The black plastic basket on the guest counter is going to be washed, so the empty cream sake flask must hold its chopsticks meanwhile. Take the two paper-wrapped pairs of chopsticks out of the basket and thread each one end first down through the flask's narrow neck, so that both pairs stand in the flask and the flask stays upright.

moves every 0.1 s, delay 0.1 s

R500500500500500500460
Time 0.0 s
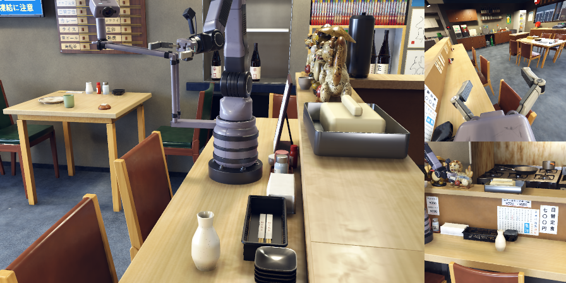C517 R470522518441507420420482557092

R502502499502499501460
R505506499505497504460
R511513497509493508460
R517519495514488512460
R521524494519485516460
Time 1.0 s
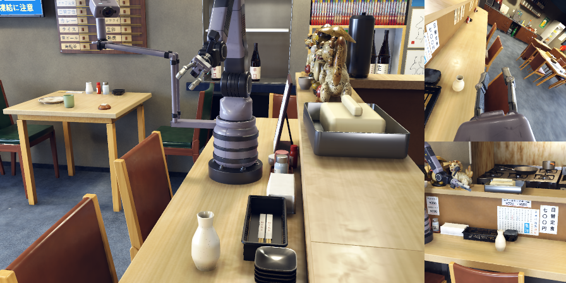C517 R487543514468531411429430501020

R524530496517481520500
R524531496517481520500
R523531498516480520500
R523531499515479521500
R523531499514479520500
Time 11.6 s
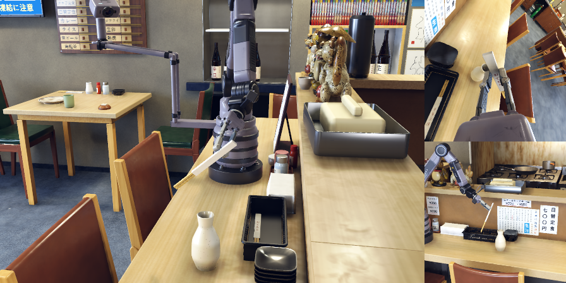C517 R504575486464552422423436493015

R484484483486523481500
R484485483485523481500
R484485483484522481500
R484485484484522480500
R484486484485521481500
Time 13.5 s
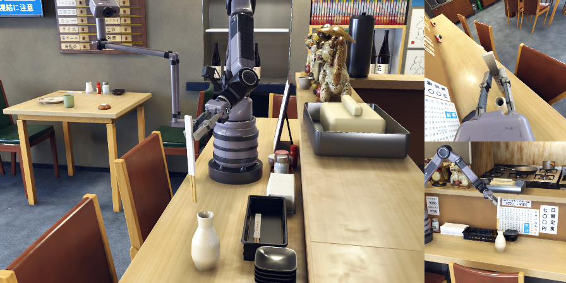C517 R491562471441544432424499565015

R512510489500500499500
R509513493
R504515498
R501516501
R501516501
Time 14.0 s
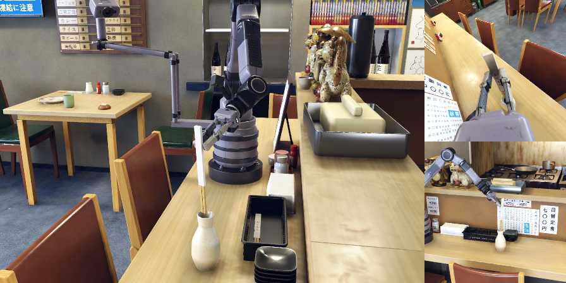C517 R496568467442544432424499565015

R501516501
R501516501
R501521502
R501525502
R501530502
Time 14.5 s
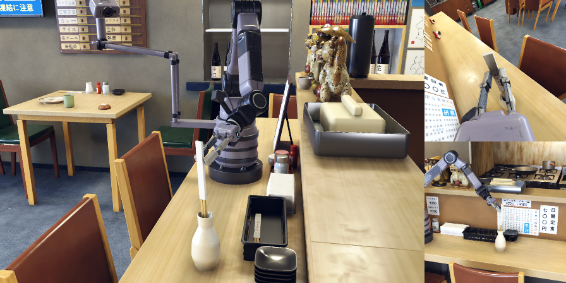C517 R496578468442544432424499565015

R502532502
R502533502
R502533502
R502526502
R501519501
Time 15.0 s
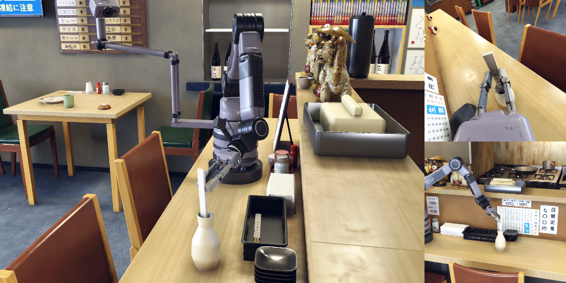C517 R497595469442544432424499565015

R500512501
R500508501
hold
hold
hold
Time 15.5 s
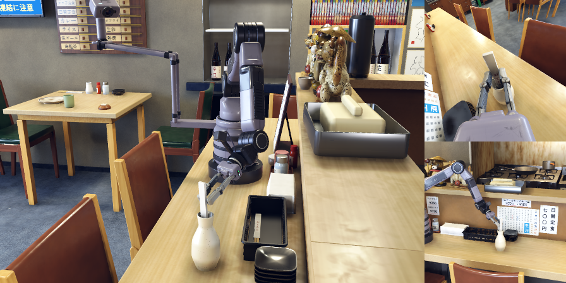C517 R497600470442544432424499565015

R500500500500500500510
R500500500500500500505
hold
hold
hold
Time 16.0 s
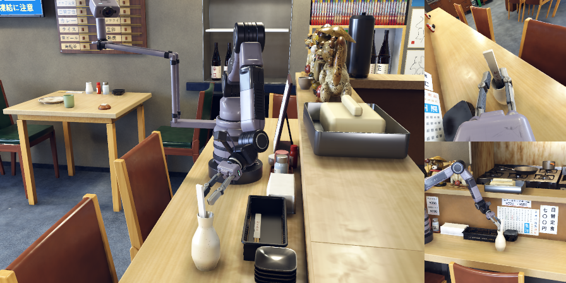C517 R497600470442544432424499565020

hold
R505499506
R511497514501499501500
R518495522505493506500
R522495526510487511500
R520497523513482515500
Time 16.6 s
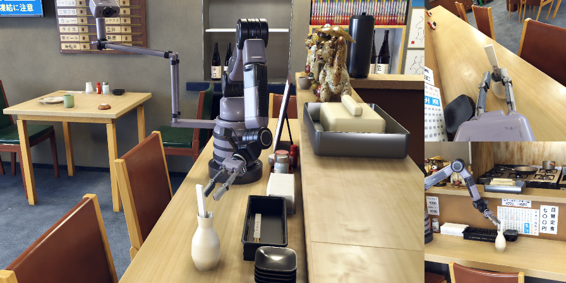C517 R503598476444544430420492559020

R515501517515478517500
R512504514516477519500
R510505513516477519500
R510504512515477519500
R510505512515477519500
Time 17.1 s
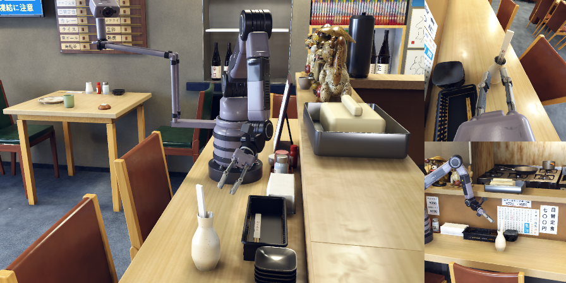C517 R511599485459550424413453516020

R510506513514476519500
R510505513514476519500
R509505513514476519500
R509505513513476519500
R508506513512476519500
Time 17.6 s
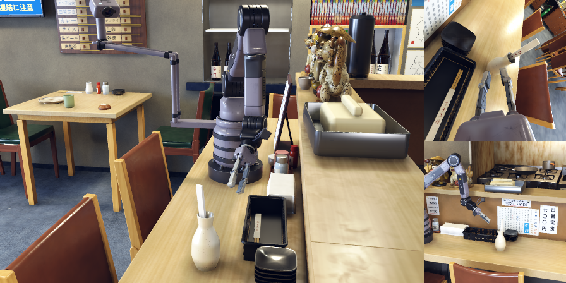C517 R516602492474559423439429466020

R508506513512475520500
R508506513512475520500
R508506513512475519500
R508507514512475519500
R508507514511475519500
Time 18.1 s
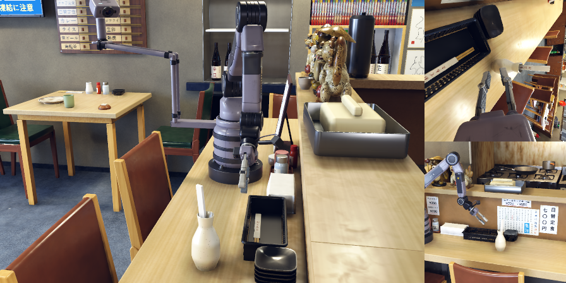C517 R521605499486568428489427432020

R508508514511474518500
R508508514512474518500
R508507514512473518500
R508507514511473518500
R507508514511473517500
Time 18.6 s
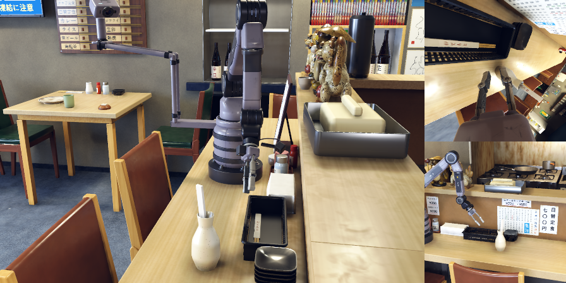C517 R525609506493579440546449427020

R507509515511473517500
R506509515511473517500
R506510515511473517500
R506510514511473516500
R507512514511473516500
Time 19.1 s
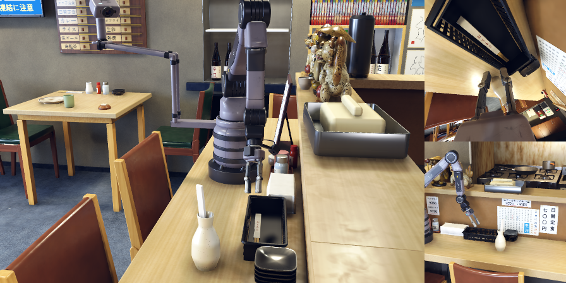C517 R529614514494589454587482454020

R508514512510476513500
R509515509508481510500
R508514506505488506500
R506512503502494503500
hold
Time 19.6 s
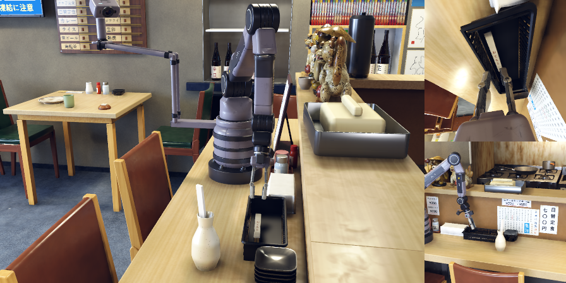C517 R533621519491593465599504485020

R501502500
hold
hold
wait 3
R500507500
R500515499500500501500
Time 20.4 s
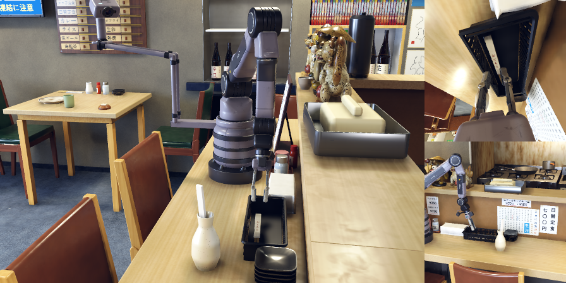C517 R533623519491593465599504486020

R499525499501500502500
R499530500
R499528501500500501500
R499520500
R499512500
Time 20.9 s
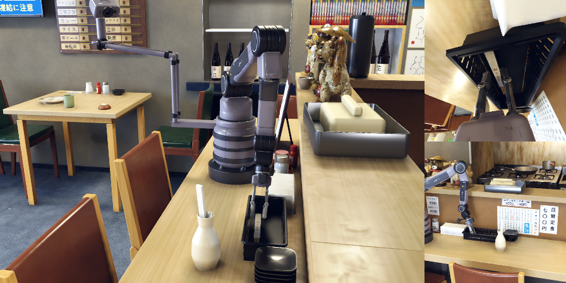C517 R533636519489593465599506486020

R499507500
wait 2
R500500500
hold
R500500500500500500480
hold
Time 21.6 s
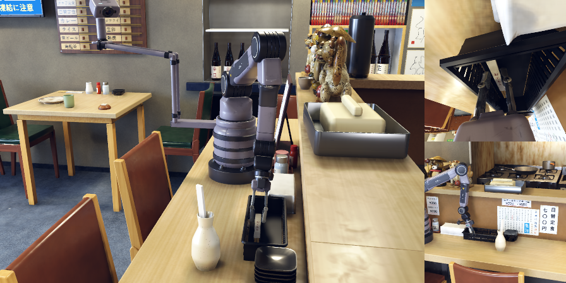C517 R533638519489593465599506486020

hold
hold
hold
hold
hold
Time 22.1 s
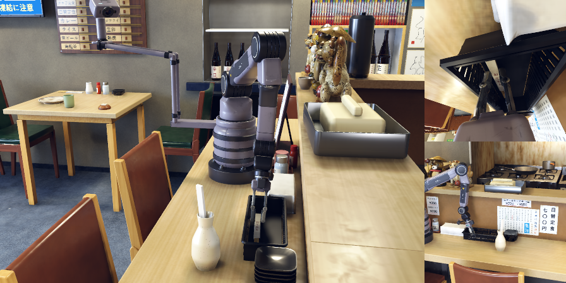C517 R533638519489593465599506486015

hold
R501492500
R502482500
R504465499498503498500
R507452497494507496500
R509447496489514492500
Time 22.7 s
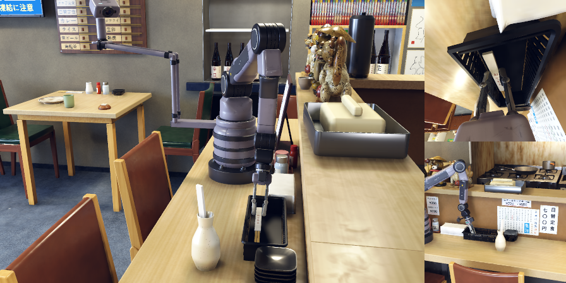C517 R534627519490592463598504483015

R509449495485519488500
R506455494483522485500
R501464493484523484500
R495472491485523483500
R490478489486523482500
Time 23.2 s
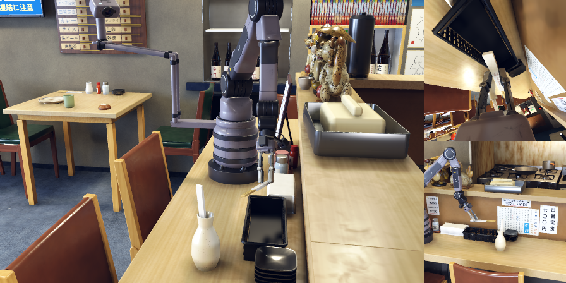C517 R536604515493581442583473452015

R485483486487524481500
R481487485488525481500
R478490484489524482500
R477491483489524482500
R475492482489525481500
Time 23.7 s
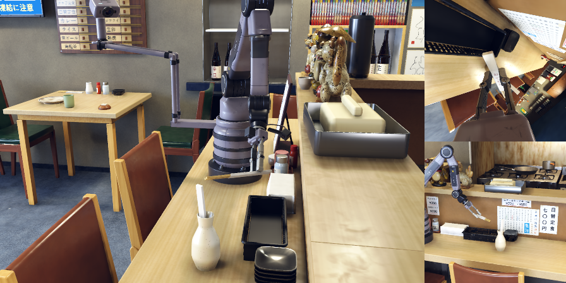C517 R527596508489569429542438434015

R475492483489524481500
R477490483489524481500
R479488484489523481500
R481486483489523480500
R483485483489523480500
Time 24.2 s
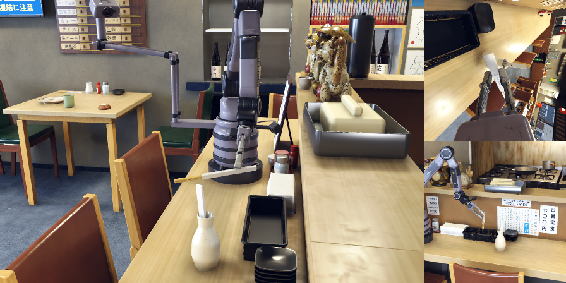C517 R515591499478559422488419442015

R486483483488523480500
R487481483488523480500
R488481483488522479500
R488481484488522479500
R488481484487522479500
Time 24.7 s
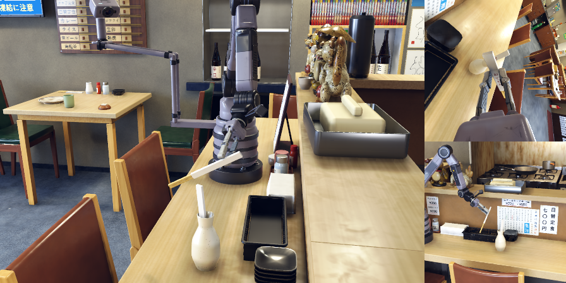C517 R507581490466552422439424476015

R487482484487521480500
R486482483487521480500
R486482483487521480500
R486483483486521480500
R485483484486521480500
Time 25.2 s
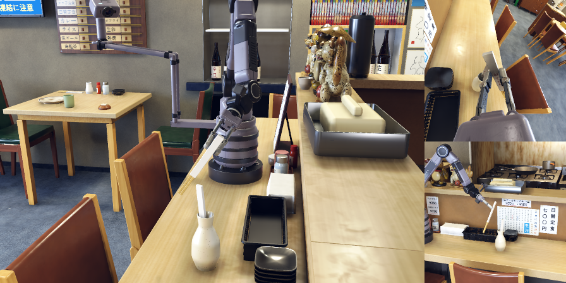C517 R499572481454548425415452522015

R485484484486521480500
R485484485486520481500
R487487487487517484500
R490490490490514487500
R494493494493509491500
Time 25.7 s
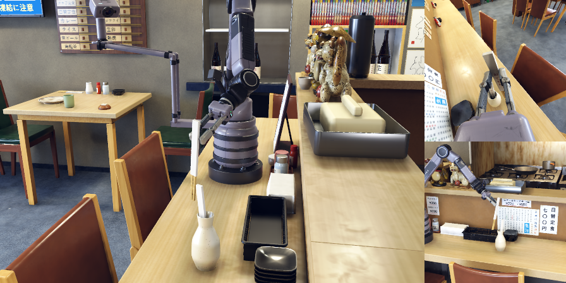C517 R492564474444547431420491559015

R497496497496505495500
hold
R500500499
hold
hold
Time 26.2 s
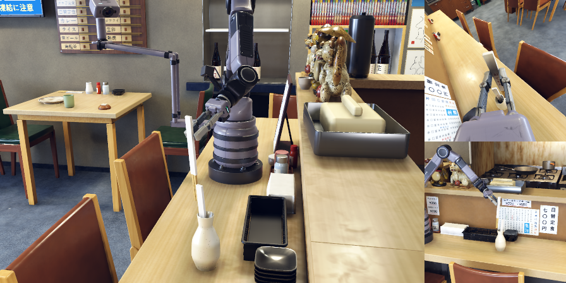C517 R491562472443547433424499564015

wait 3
R504500495
R509501490
R512505488500500499500
R511510489
R507514493
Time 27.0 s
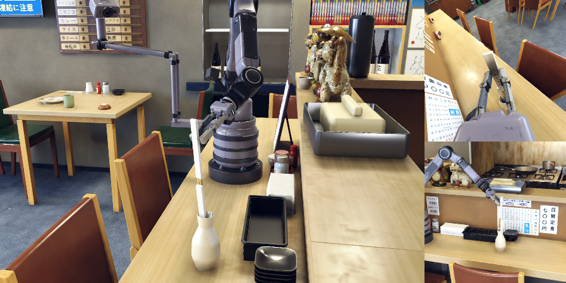C517 R495565468443547433423499564015

R503515498
R501515501
R501515502
R501516502
R502517502
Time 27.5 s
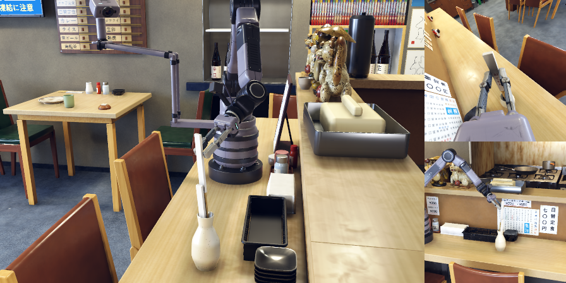C517 R496573468443547433423500564015

R502521502
R502525502
R502529502
R503533503
R503534504
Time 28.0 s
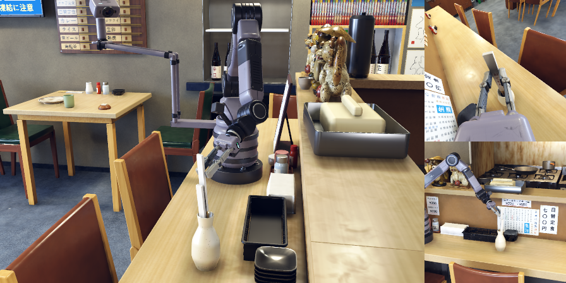C517 R497587469443547433423500564015

R502532503
R502526502
R502519502
R501513502
R500507501
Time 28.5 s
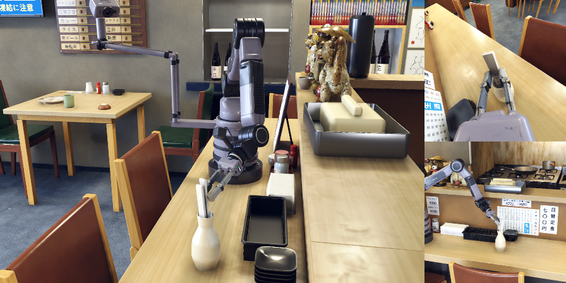C517 R498599470443547433423500564015

R500503500
hold
hold
hold
R500500500500501500515
hold
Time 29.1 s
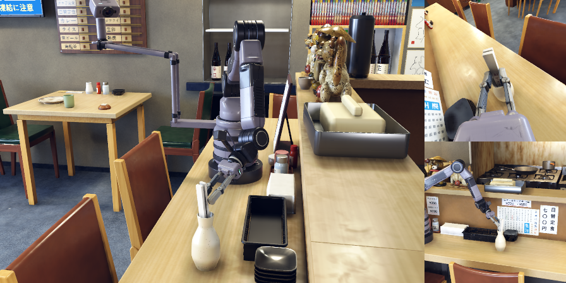C517 R498600470443547433424500565015

hold
hold
hold
hold
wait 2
R505498506502500499540
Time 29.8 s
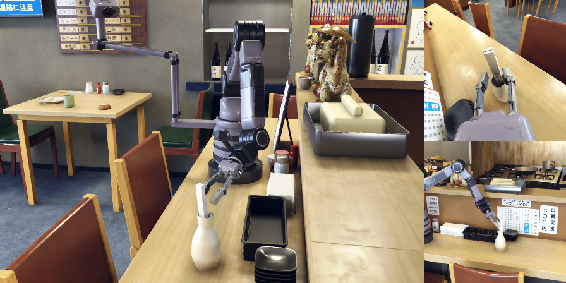C517 R498600470443547433424500565030

R510495512504500497540
R516487520505500496540
R521478525506499495540
R522470526506499494540
R519467523506500495539
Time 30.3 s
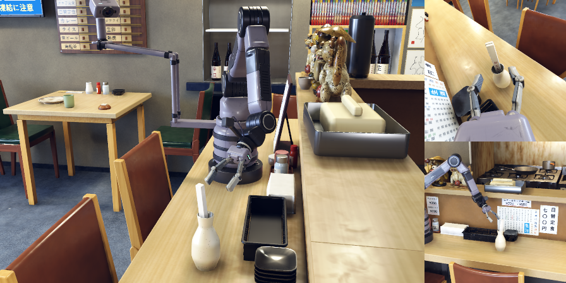C517 R507591480447557437423500564062

R513473517505501497500
R508482510503500498500
R504491505
hold
R500500500
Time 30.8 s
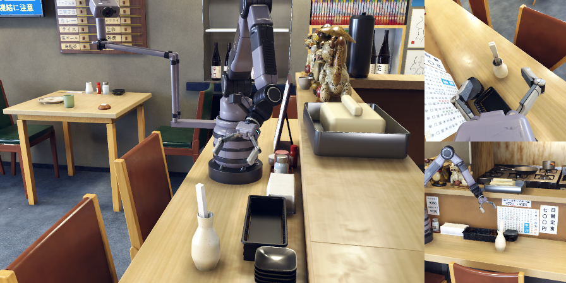C517 R511583486449562440423499564092

hold
hold
hold
hold
hold
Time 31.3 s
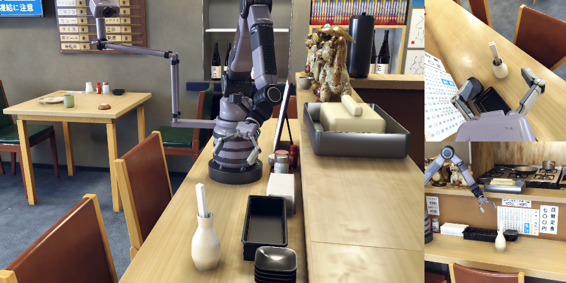C517 R511583485449562440423499564092

hold
hold
hold
hold
hold
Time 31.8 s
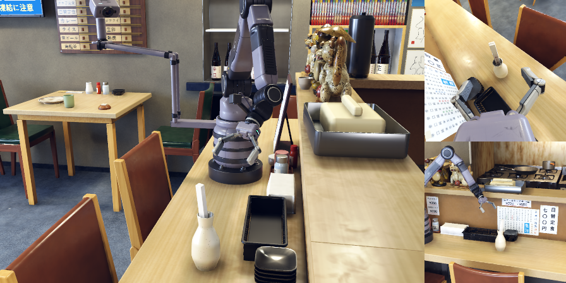C517 R511583485449562440423499564092

done
